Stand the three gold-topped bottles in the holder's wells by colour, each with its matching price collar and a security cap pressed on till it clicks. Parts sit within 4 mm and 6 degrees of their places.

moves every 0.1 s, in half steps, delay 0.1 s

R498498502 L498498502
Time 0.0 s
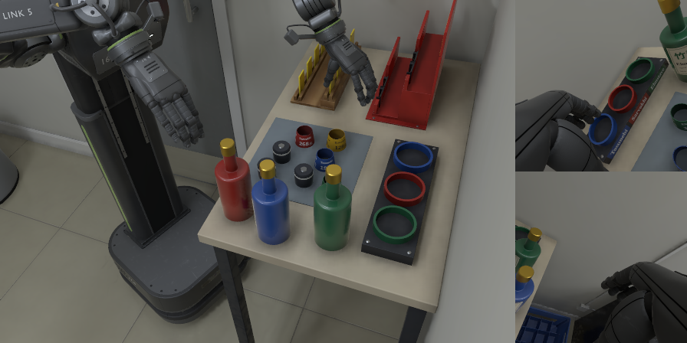C546 R456622393500600500572500430081t513490603i518589604m503590605r489590602l476588586e363584407 L531661455500600500428500569080t513510603i518411604m503410605r489410602l476412586e511620547

R498494502 L498494500
R498486502e504488499 L498484500e499488496
R498470500e504472499 L498470500e499472496
R496454501e504456499 L496454503e500456498
R496440503e504448499 L496442503e499448496
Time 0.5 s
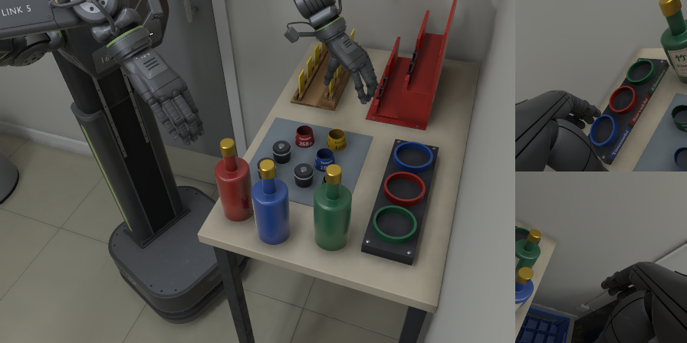C546 R456620393500600500572500430081t513490603i518589604m503590605r489590602l476588586e363582407 L531659454500600500428500569080t513510603i518411604m503410605r489410602l476412586e511618547

R496432503e504444501 L496432503e499442496
R498436502e504446501 L498436502e499444496
R498446502e504450499 L498444502e499448496
R498450502e504450499 L498450500e499450496
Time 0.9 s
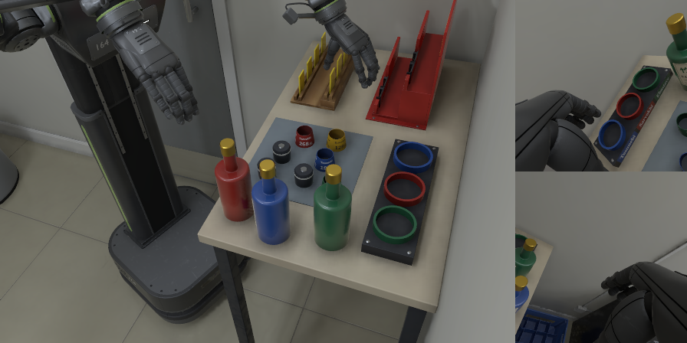C546 R456609393500600500572500430081t513490603i518589604m503590605r489590602l476588586e363573408 L531648455500600500428500569080t513510603i518411604m503410605r489410602l476412586e511609547

R498450500e504450499 L498450500e499450496
R498448500e504450499 L498448500e499450496
R496448503e504450499 L498448502e499450496
R496448503e504450499 L498448502e499450496
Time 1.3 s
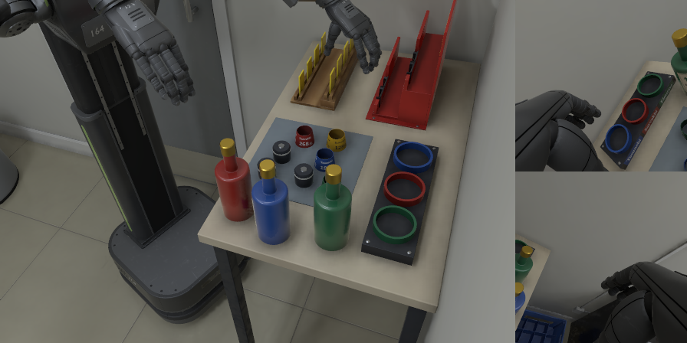C546 R456601393500600500572500430081t513490603i518589604m503590605r489590602l476588586e363564408 L531640455500600500428500569080t513510603i518411604m503410605r489410602l476412586e511600547

R496448503e504450499 L498448502e499452496
R498450502e504450499 L498448502e499452496
R498450502e504450499 L498450502e499452496
R498456502e504452497 L498456502e500452498
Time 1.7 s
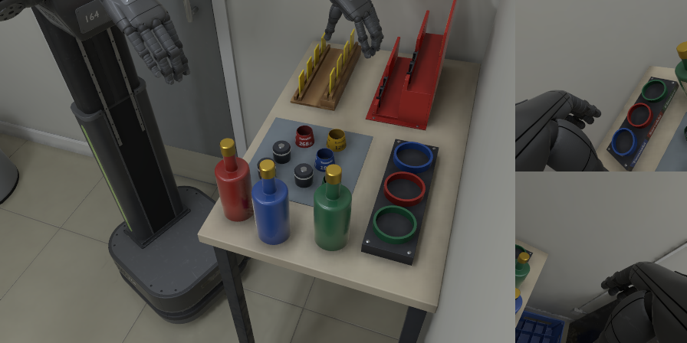C546 R456592393500600500572500430081t513490603i518589604m503590605r489590602l476588586e363555408 L531631455500600500428500569080t513510603i518411604m503410605r489410602l476412586e511591547

R498468502e503460495 L496468503e499460496
hold
hold
L498498500
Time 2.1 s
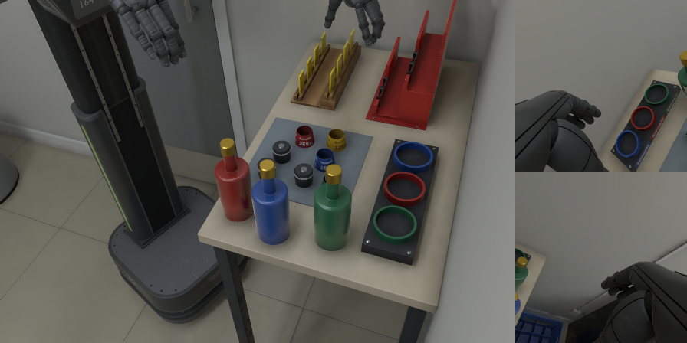C546 R456586393500600500572500430081t513490603i518589604m503590605r489590602l476588586e363548407 L531625455500600500428500569080t513510603i518411604m503410605r489410602l476412586e511584547

hold
hold
hold
hold
B504496500
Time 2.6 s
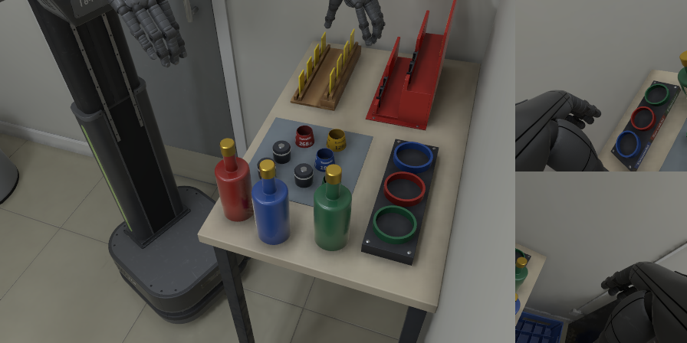C546 R456586393500600500572500430081t513490603i518589604m503590605r489590602l476588586e363548407 L531625455500600500428500569080t513510603i518411604m503410605r489410602l476412586e511584547

B512487500
B522475500
R496504484 B531466500
B536461500
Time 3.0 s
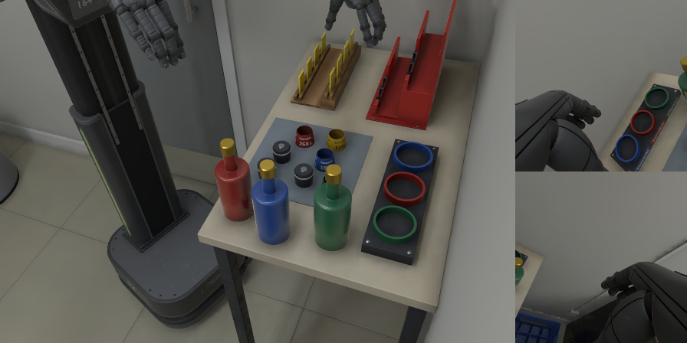C546 R456585389500600499572500430081t513490603i518589604m503590605r489590602l476588586e363548400 L531625450499600499428500569080t513510603i518411604m503410605r489410602l476412586e511584540

B538459500
B535461500
B529468500
B519479500
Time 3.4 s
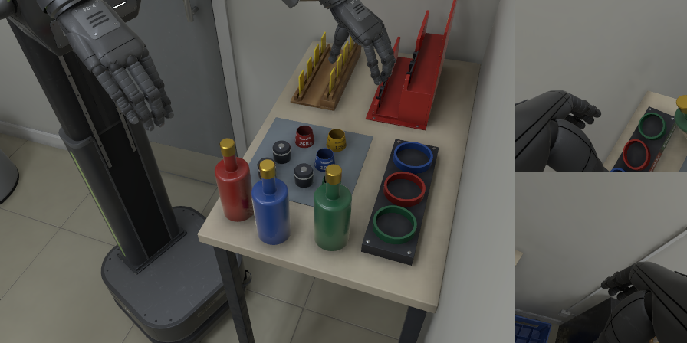C546 R455587360500600501572501430081t513490603i518589604m503590605r489590602l476588586e362548377 L530626422500600501428499569080t513510603i518411604m503410605r489410602l476412586e510584517

B509490500
hold
hold
hold
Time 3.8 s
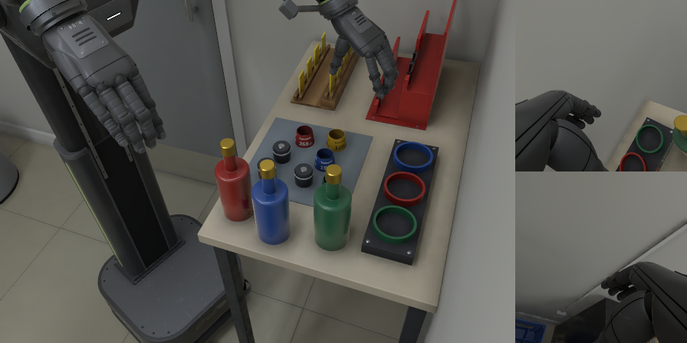C546 R454586354500600500572500430081t513490603i518589604m503590605r489590602l476588586e361547369 L529625416500600500428500569080t513510603i518411604m503410605r489410602l476412586e510584510

hold
hold
hold
hold
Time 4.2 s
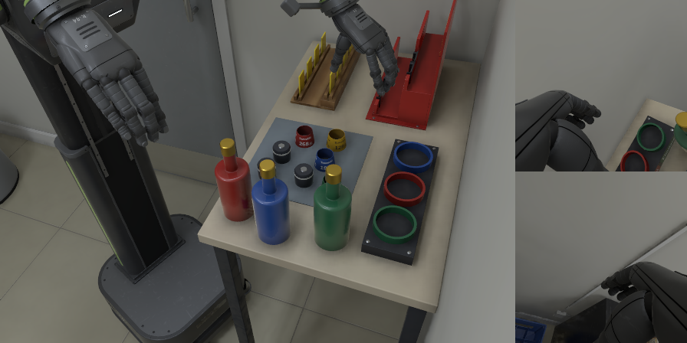C546 R455586355500600500572500430081t513490603i518589604m503590605r489590602l476588586e362548369 L530625417500600500428500569080t513510603i518411604m503410605r489410602l476412586e510584509

hold
hold
hold
hold
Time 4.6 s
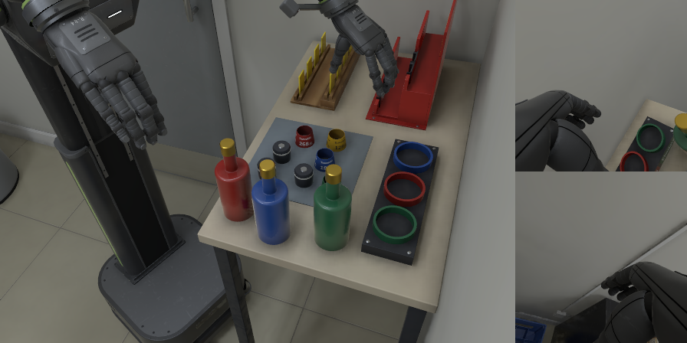C546 R455586355500600500572500430081t513490603i518589604m503590605r489590602l476588586e361548369 L530625417500600500428500569080t513510603i518411604m503410605r489410602l476412586e510584509

hold
L496504501496498503500t500499500i500501500r500503500l500502501
L494510503492496503500t500489503i500505502m500503501
L495524505483492508500t500498501i500502501m500502500r500502500l500501501
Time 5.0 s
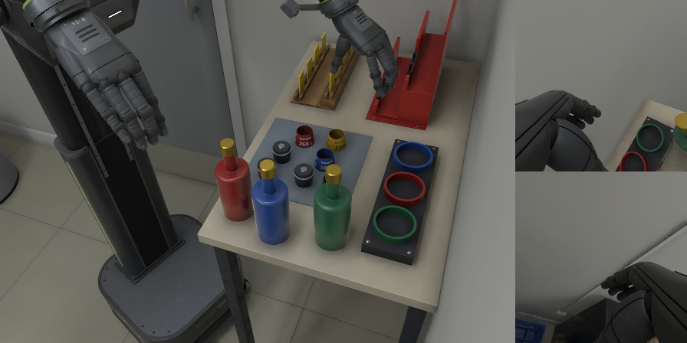C546 R455586354500600500572500430081t513490603i518589604m503590605r489590602l476588586e362548369 L530626416499600500428500569080t513510603i518411604m503410605r489411602l476413586e510584509

L493538505475488512500m500502500
L493550505470484514500
L490558503466482517500
L490560503464482519500i500499500
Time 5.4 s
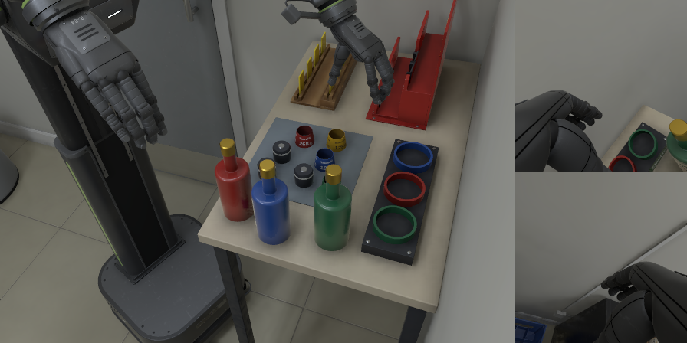C546 R455586355500600500572500430081t513490603i518589604m503590605r489590602l476588586e362548369 L529631416494599487424504564080t513507604i518414605m503413605r490413602l476414587e510589513

L490562503462480519500
L488562504462480519500
L488562504462480518500
L488562504462482518500
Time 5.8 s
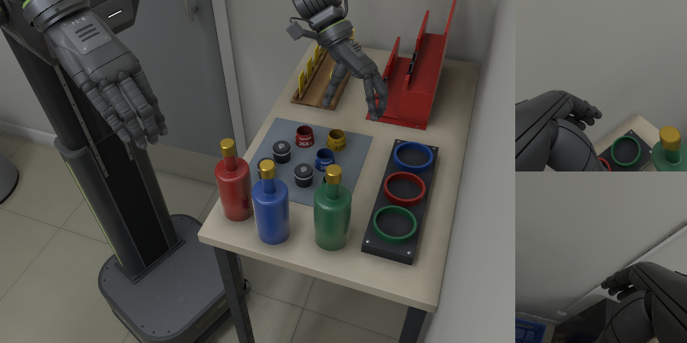C546 R455586355500600500572500430081t513490603i518589604m503590605r489590602l476588586e362548369 L527642416486593465416507554080t513508604i518413605m503413605r490413602l477415587e509597520

L486564504462482518500
L486564504460480520500e485554520
L486564504462480519500
L488564502462480519500
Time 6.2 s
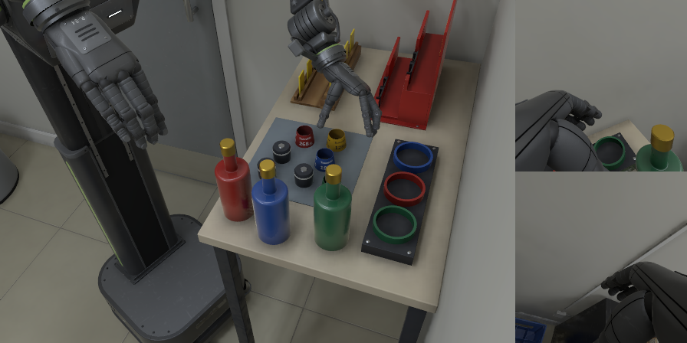C546 R455586355500600500572500430081t513490603i518589604m503590605r489590602l476588586e362548369 L525652415482581444410509542080t513508604i518413605m503413605r490413602l477415587e507606524

L486564502462482519500
L486564502462480519500
L486564502462480518500
L486562502464482517500
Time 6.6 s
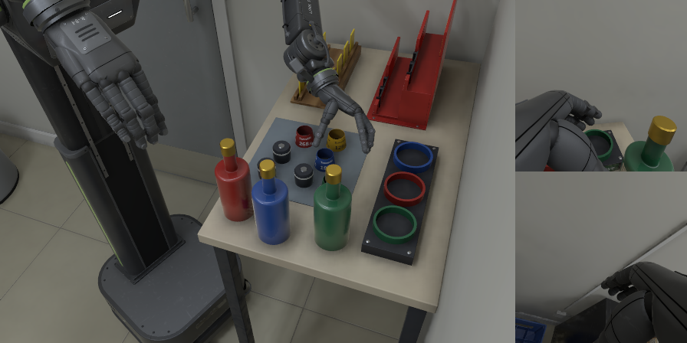C546 R455586355500600500572500430081t513490603i518589604m503590605r489590602l476588586e362548369 L524663415480564426405506530080t513508604i518413605m503413605r490413602l477415587e502618527

L488556502466484515500
L490544503473486512500
L492530503483490508500
L494516503
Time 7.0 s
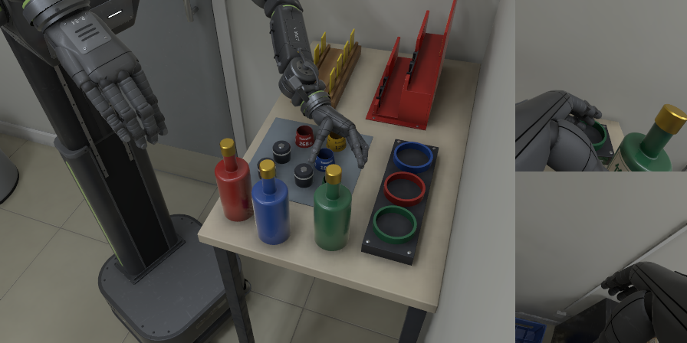C546 R455586355500600500572500430081t513490603i518589604m503590605r489590602l476588586e362548369 L522672414483546413402501520080t513508604i518413605m503413605r490413602l477415587e493634528

L496506501496496503500
L498500500498498500500
hold
hold
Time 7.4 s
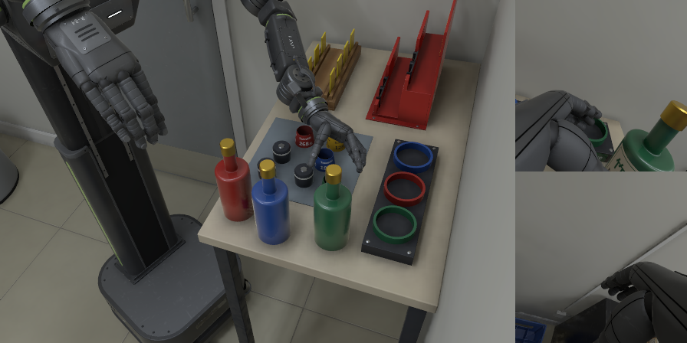C546 R455586355500600500572500430081t513490603i518589604m503590605r489590602l476588586e362548369 L522674415484542411401500517080t513508604i518413605m503413605r490413602l477415587e489638528

L498498502
L497502496
L496508486
L492516469
L489526449
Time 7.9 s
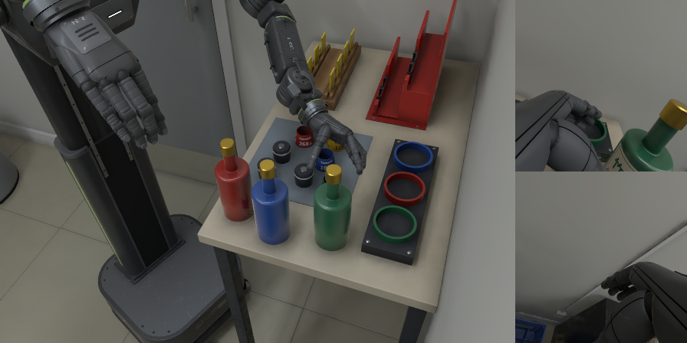C546 R455586355500600500572500430081t513490603i518589604m503590605r489590602l476588586e362548369 L521675413484542411402500517080t513508604i518413605m503413605r490413602l477415587e489639527

L487530435
L484534430
L485530436
L488524447
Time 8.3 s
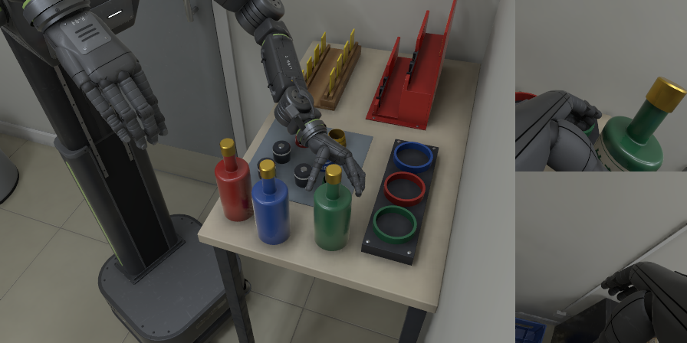C546 R455586355500600500572500430081t513490603i518589604m503590605r489590602l476588586e362548369 L520681402484542411402500518080t513508604i518413605m503413605r490413602l477415587e486644518

L491514467
L496508484
L497502496
hold
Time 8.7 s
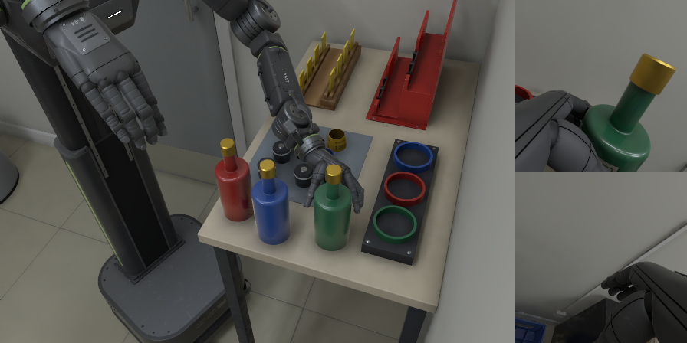C546 R455586355500600500572500430081t513490603i518589604m503590605r489590602l476588586e362548369 L518683396484542411402500517080t513508604i518413605m503413605r490413602l477415587e484647510

Lt500494501i500505501m500504500r500505500l500504502
hold
Lt500494500i500505500m500505500r500505500l500504502
Li500503500m500505500r500505500l500505502
Lt500497500i500503500m500505500r500505500l500505502
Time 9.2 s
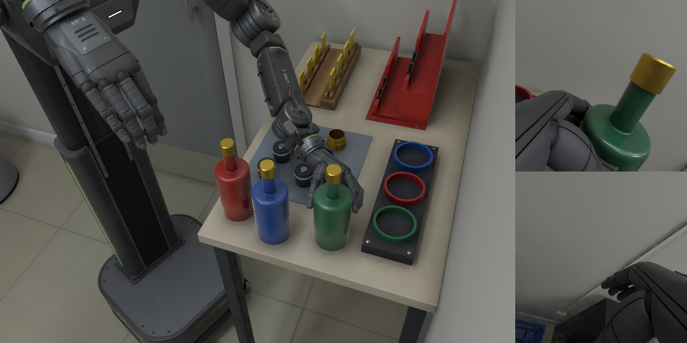C546 R455586355500600500572500430081t513490603i518589604m503590605r489590602l476588586e362548369 L518684396484542411402500517072t513502605i518418606m503417605r490418602l477419590e483647510

Lt500502500i500498500m500505500r500505500
Lt500492501i500503501m500501500l501500500
Lt501473499i500513501m500506500l500499500
Lt502457493i499522500m500511499r500506500
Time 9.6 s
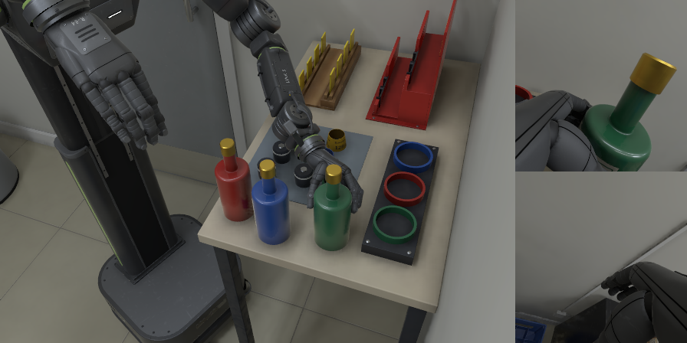C546 R455586355500600500572500430081t513490603i518589604m503590605r489590602l476588586e362548369 L519684396484542411402500517070t513502605i518418606m503420605r490422602l477424591e483647509

Lt503455491i499523500m500513499r500507500
L498490502500498500500i499524499m500514498r500508500
L498480502500494500500m500514499
L500454502500486500500e515486504
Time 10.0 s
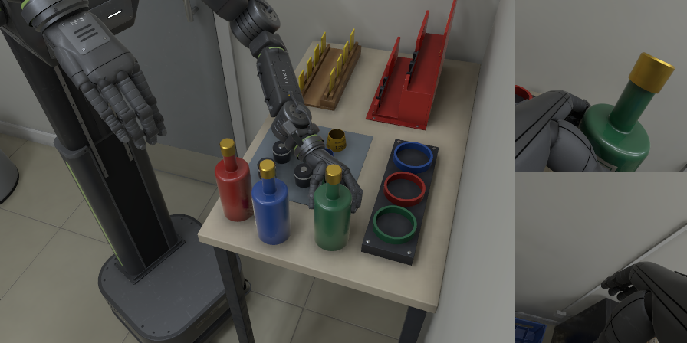C546 R455586355500600500572500430081t513490603i518589604m503590605r489590602l476588586e362548369 L518683396485543411401500517065t513498605i517420606m503420605r489421602l477423591e483647510

L500420502498476500500m501514499e519482503
L515406506498468500500
L542412510500462500500
L578436509500458500500
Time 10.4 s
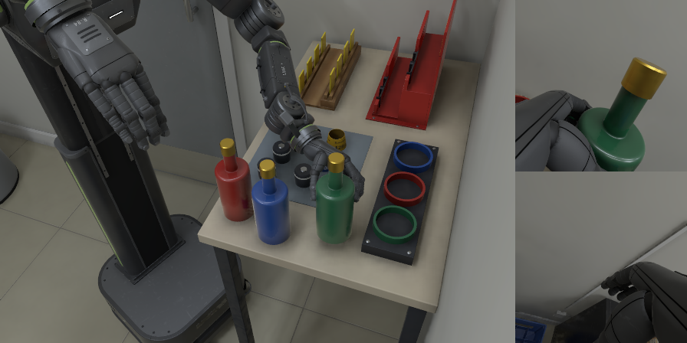C546 R455586355500600500572501430081t513490603i518589604m503590605r489590602l476588586e361548369 L520674396495543410400500505064t510498605i516421606m502421605r489421602l477423591e486645510

L605460503500456498500
L617484496500456500500e502490429
L614496490500458498500t507456491i501521500r501509500e500486417
L590506491500468498500
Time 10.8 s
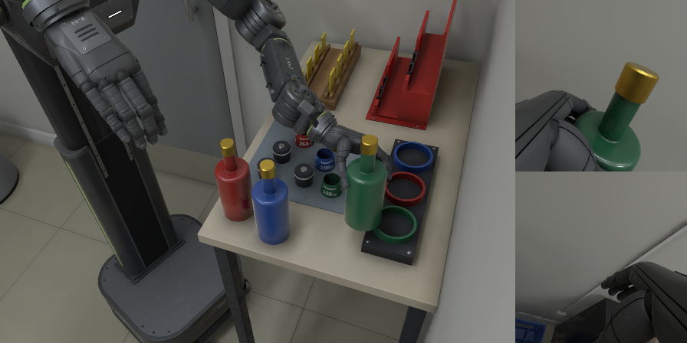C546 R455586355500600500572500430081t513490603i518589604m503590605r489590602l476588586e362548369 L536667397518543411402500480064t510498605i516422606m502421605r489422602l477423591e487644503

L554516494500480498500
L522516501
L503510504500496500500
hold
